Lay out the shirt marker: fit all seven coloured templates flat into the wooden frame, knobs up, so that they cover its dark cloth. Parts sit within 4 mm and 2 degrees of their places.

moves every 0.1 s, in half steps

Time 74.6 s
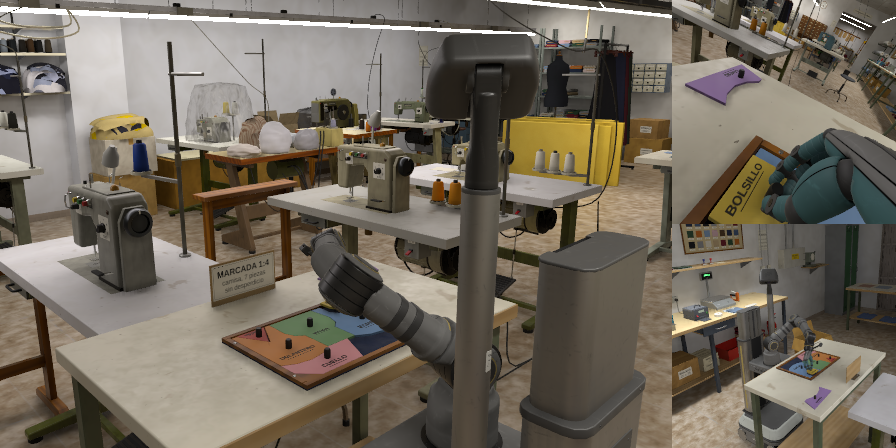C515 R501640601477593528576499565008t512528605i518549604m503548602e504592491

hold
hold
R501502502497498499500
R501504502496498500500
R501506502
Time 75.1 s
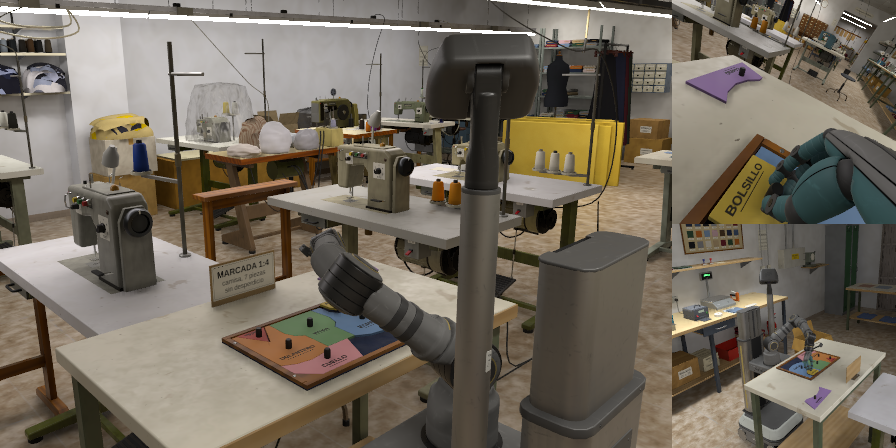C515 R501640601477594527576500565008t512528605i518549604m503548602e504592492

R500508500497500499500
R500510500
R500510500
R501508502
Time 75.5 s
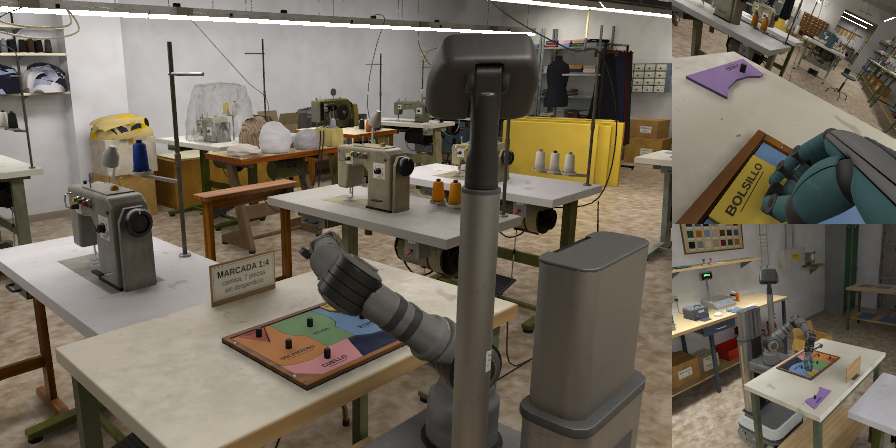C515 R501642601478594526576500565008t512528605i518549604m503548602e504592492

R501506502
R501504502
hold
hold
hold
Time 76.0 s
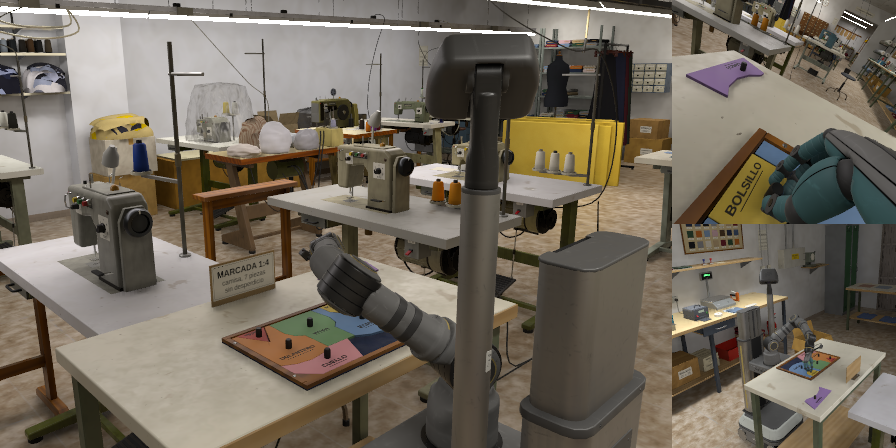C515 R501643601478594526576500565007t512528604i518549604m503548602e504592493

R502498499500502500500
R502498499500506500500
hold
hold
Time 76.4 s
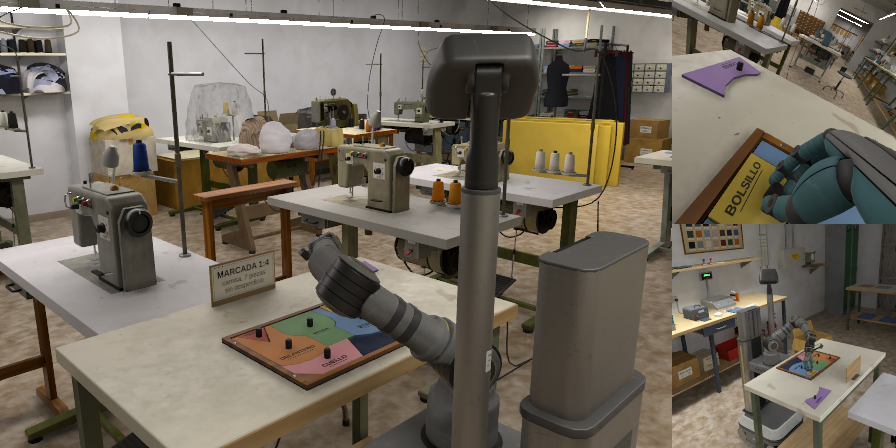C515 R501643601479594527578500563007t512528604i518549604m503548601e503593492

R501500502
hold
hold
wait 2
R500502500
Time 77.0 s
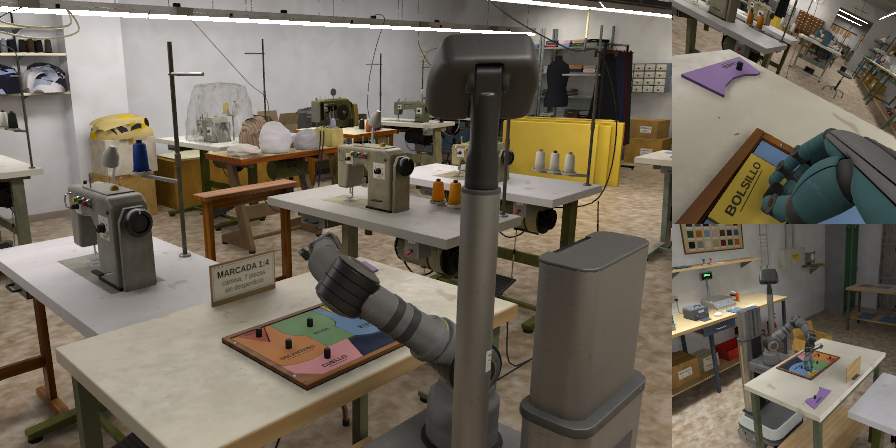C515 R501643601479594527578500563007t512528604i518549604m503548601e503593493

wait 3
R501502502t500503499i500498499m500498499
Rt499500500i500499500m500499500
Rt500499500i500501500m500501500
R501498502t500498500i500502500m500502500
R501480502t500498500i500503500m500503500
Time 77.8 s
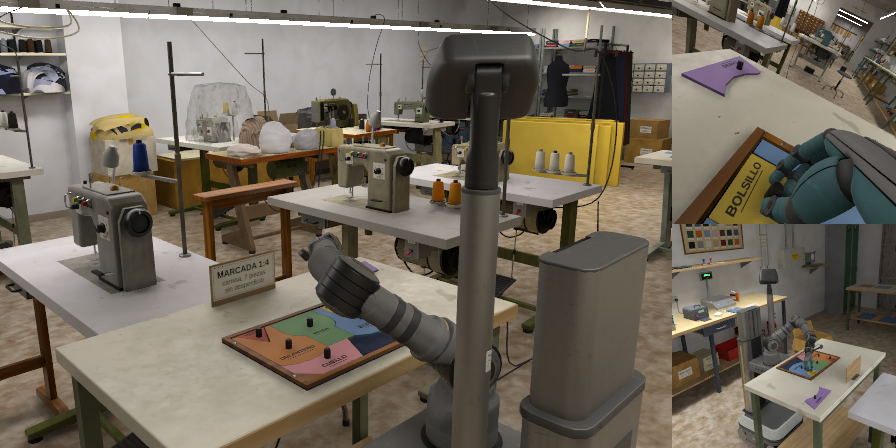C515 R501643601479594527578500563011t512526605i519551604m503549601e503593493

R501462502t500497500i500503500m500504501
R501450502t500490500i500509501m500511503
R501456502t501489500i501511501m501513503
R501470502
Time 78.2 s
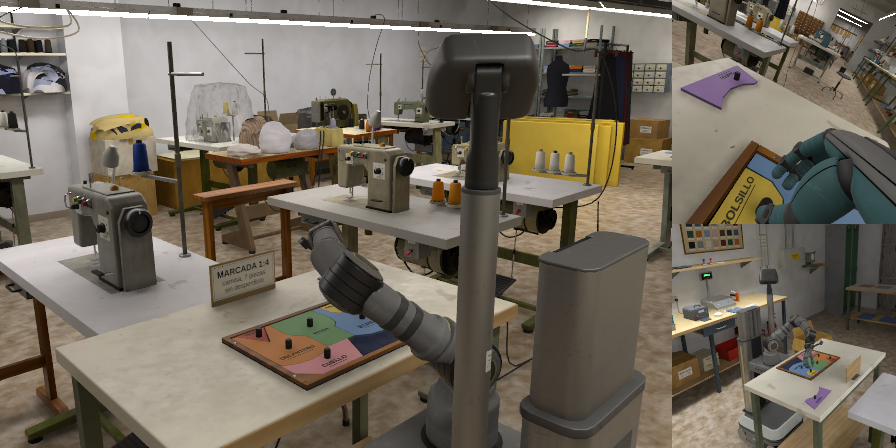C515 R501635601479594527578500563030t512518605i519560605m503560604e504591492

Rm502506501
hold
Rm501501501
Ri500501500
hold
B500494500
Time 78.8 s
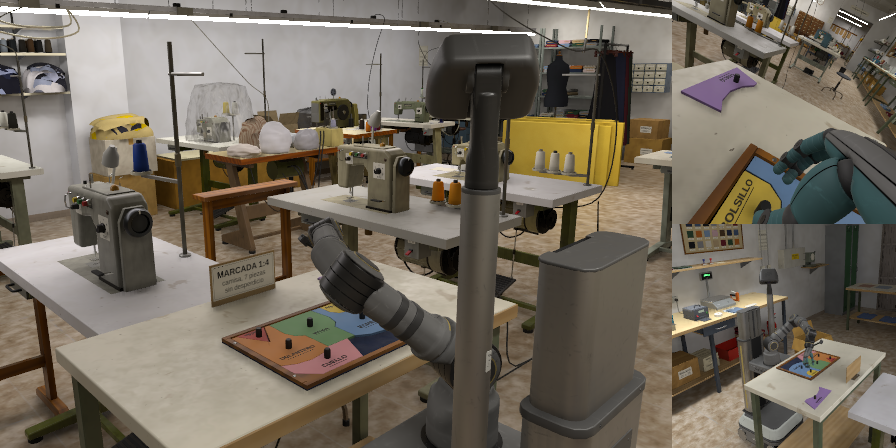C515 R501634601479594527578500563036t513514605i520564606m505564605e505591493

B500484500
B500471500
B500459500
B499449501
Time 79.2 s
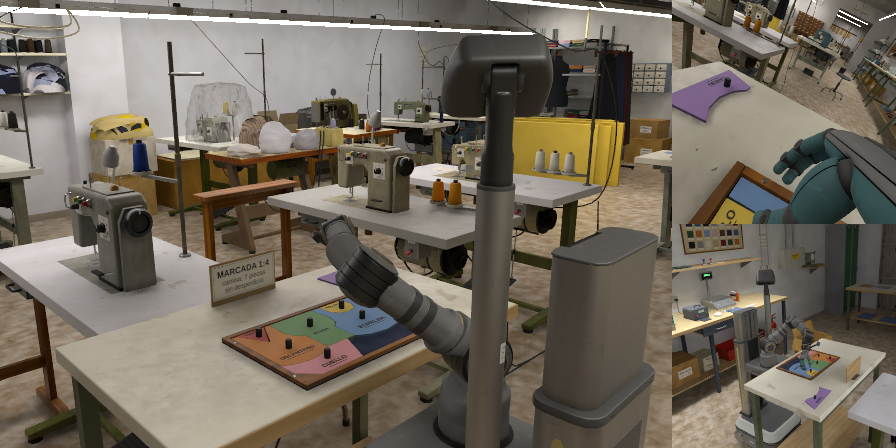C515 R509634609479594527578500563037t513514605i520564606m505564605e512591499

B499441501
B499434501
B499429500
B499427500
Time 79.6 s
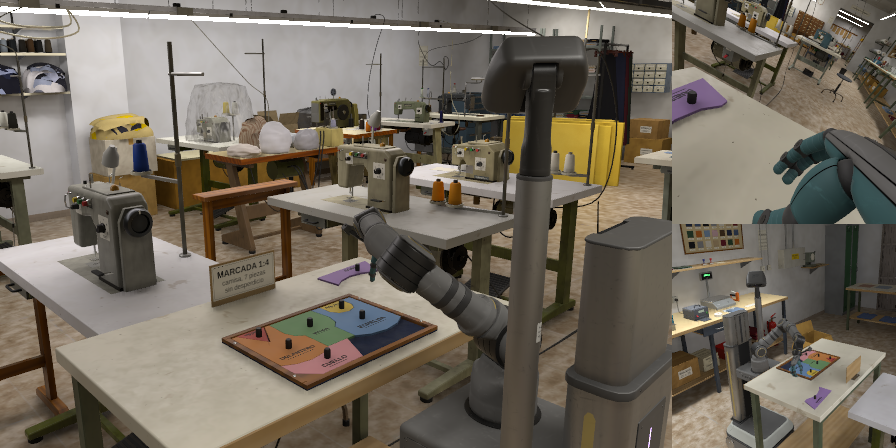C515 R529634627479594527578500563037t513514605i520564606m505564605e530591516

B499427500
B500430501
B500434501
B499441501
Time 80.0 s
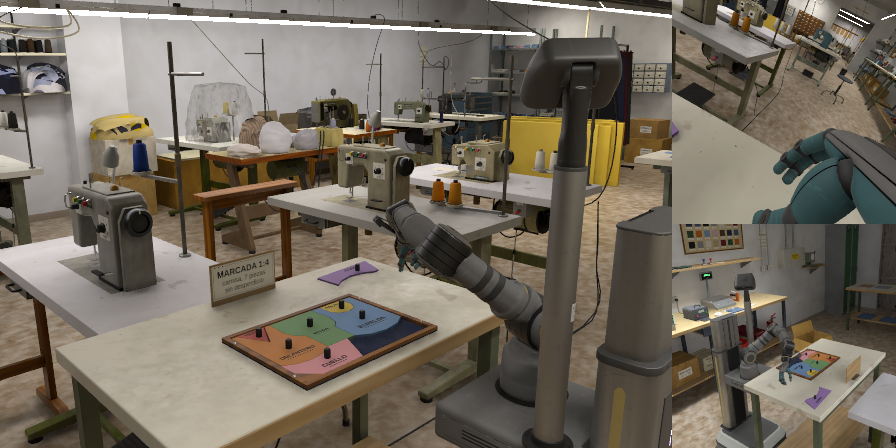C515 R548634646478594527577500563037t513514605i520564606m505564605e550591535

B499450500
B499461500
B500472500
B500484500
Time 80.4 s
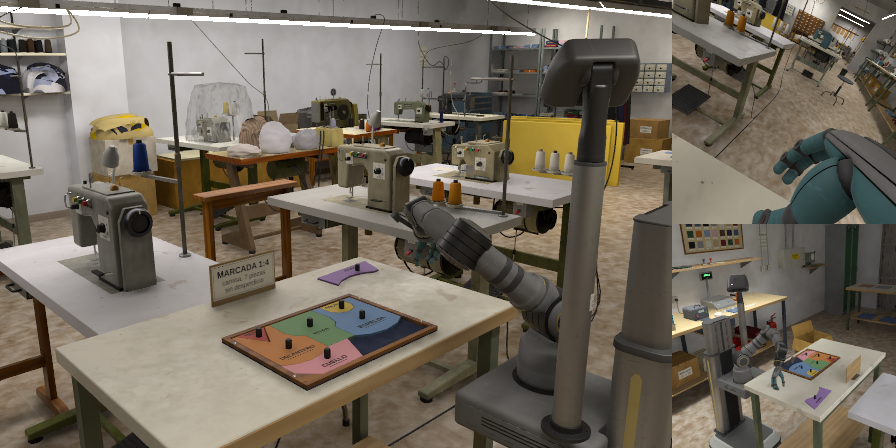C515 R559634656478594527577500563037t513514605i520564606m505564605e563591547

hold
hold
hold
hold
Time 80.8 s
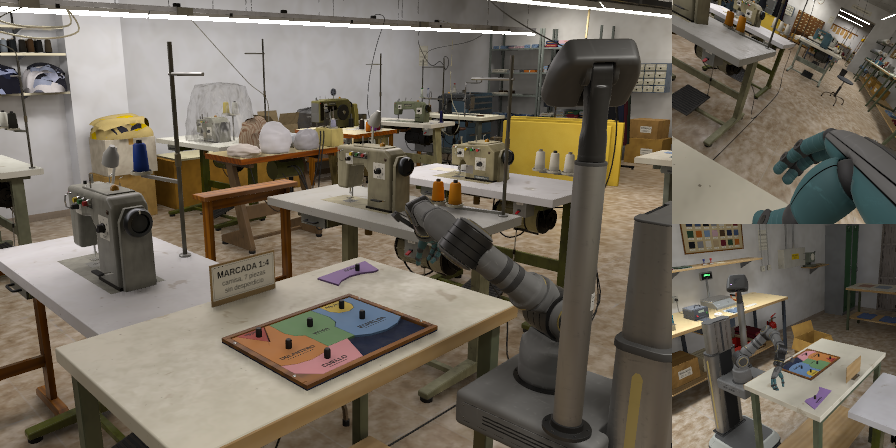C515 R559634656479594527577500563037t513514605i520564606m505564605e564591548

hold
R482498510500496500500
R460498519501490502500
R429498532501482502500
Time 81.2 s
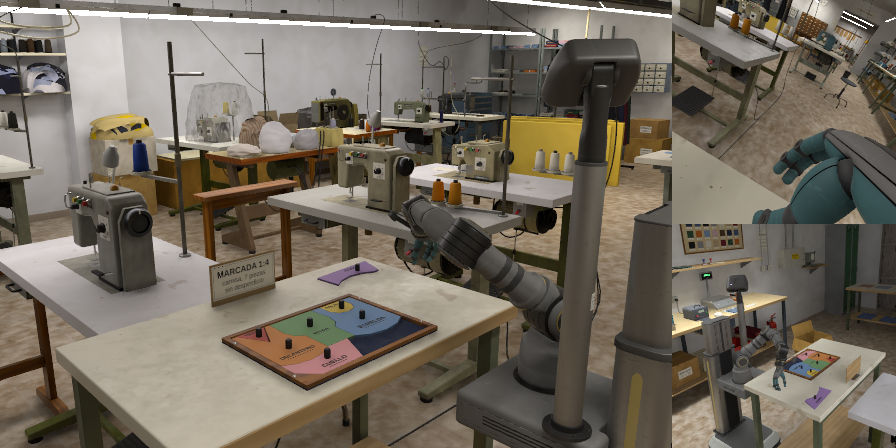C515 R555634658477594526575500566037t513514605i520564606m505564605e563591549

R406500539502474504500
R386502548502468504500
R375504554502466504500
R375512554502468504500
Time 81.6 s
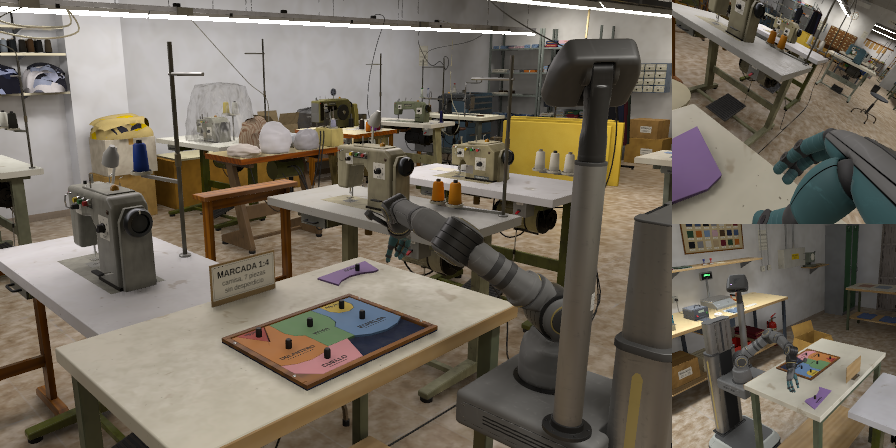C515 R535635666472593522562500578037t513514605i520564606m505564605e561593558

R384518550502470504500
R401520543501474502500
R418516537501476502500
R438510528501482502500
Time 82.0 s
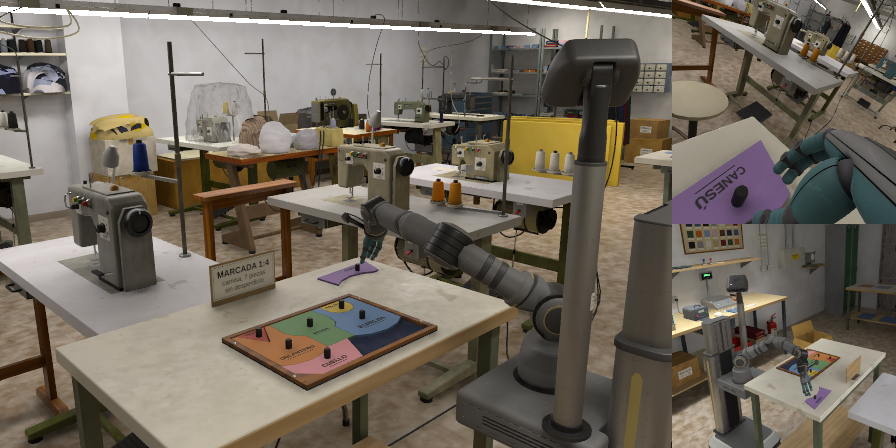C515 R518638674468593518549500587037t513514605i520564606m505564605e559599571

R456504518501486502500
R474502511
hold
R499500503
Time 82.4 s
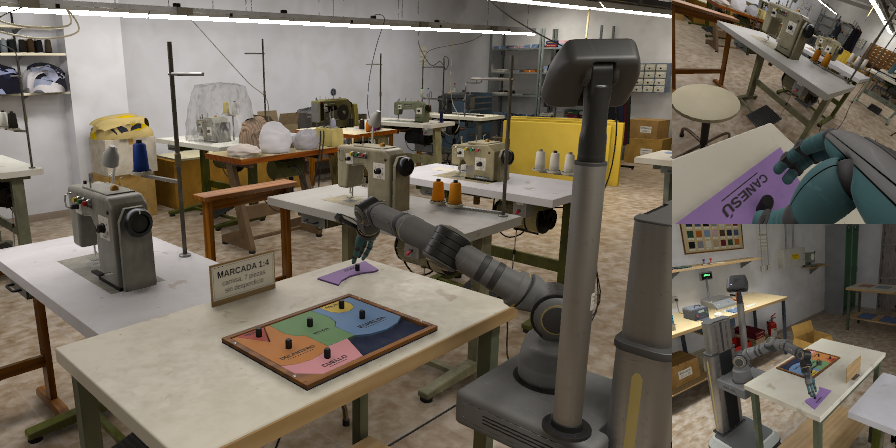C515 R513638675467593516545500589037t513514605i520564606m505564605e559601576

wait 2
R501508502t500504500i500497500m500497500
R501518502t500506500i500494500m500495500
R501526502m500495500
R501528502t500505500i500494500m500495500
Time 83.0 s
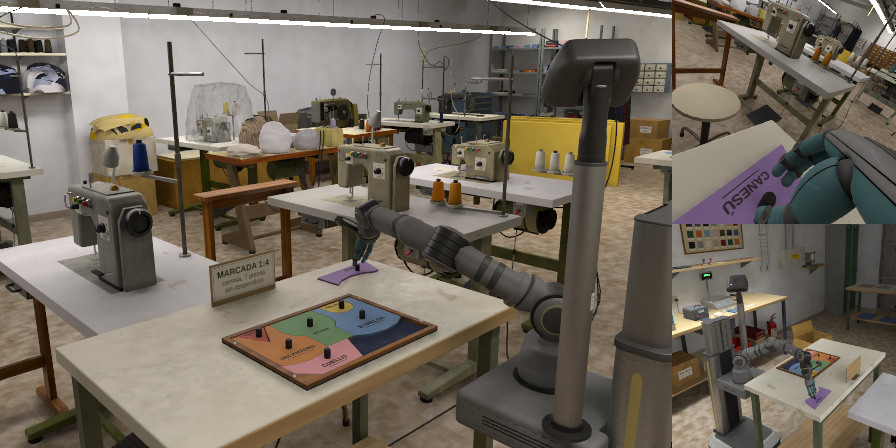C515 R513641676467593516545500589028t513519605i520559606m505560605e559602576

R501524502t500502500i500498500m500499500
R501516502t500506499i500497499m500497499
R500506500t500501500i500499500m500499500
Rt500504499i500497499m500497499
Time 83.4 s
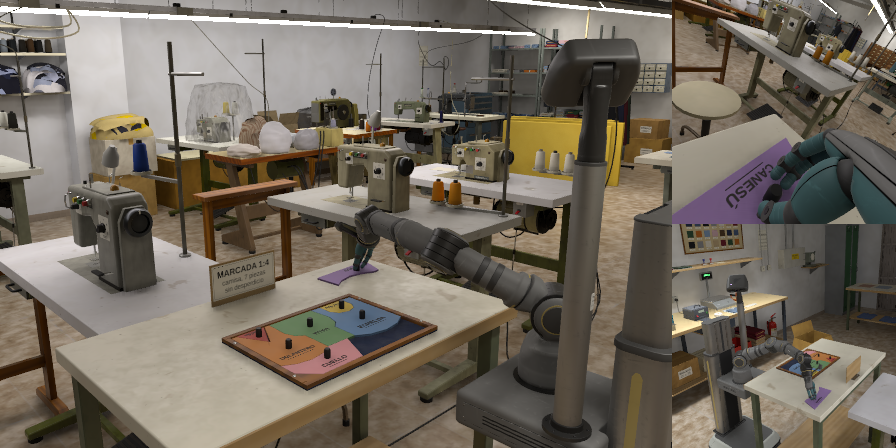C515 R513644676467593516545500589020t513523604i520556605m505557605e558603575

Rt499500500i501500500m500499500
hold
Rt500499500
Rt500504500i498498500m499497500
Rt500505500i498494499m499494498
Rt500505500
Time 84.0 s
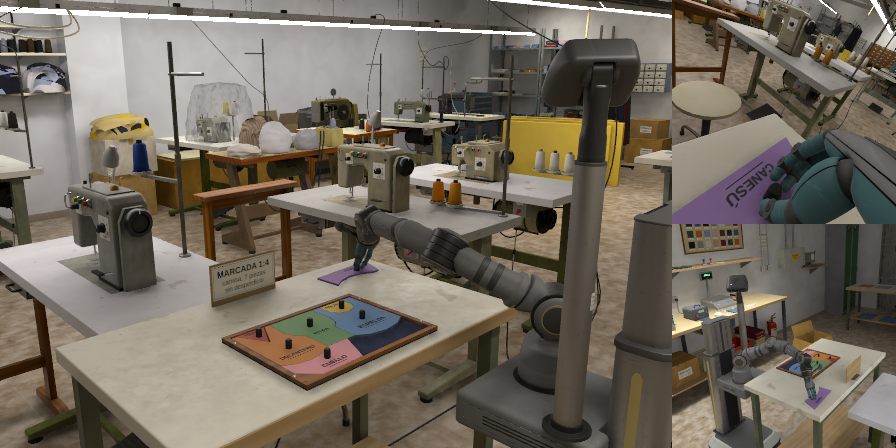C515 R513644676467593516545500589015t513526604i519553605m504553605e558603575

Rt501506499i499494498m499494497
Rt501507499i499494498m500495497
Rt501508498m500495497
Rt500509498i499494498m500495498
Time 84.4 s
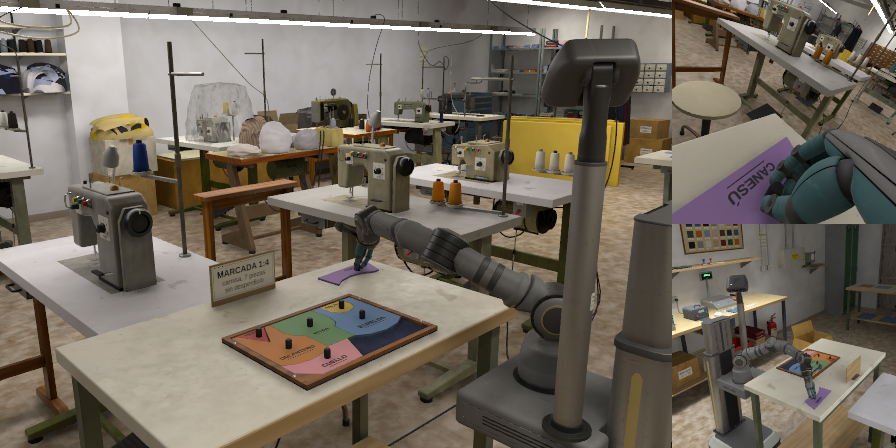C515 R513644676467593516545500589008t513528604i518550604m504548602e558603575

Rm500495498
Rt499509498
Rt499510497i500495498
hold
hold
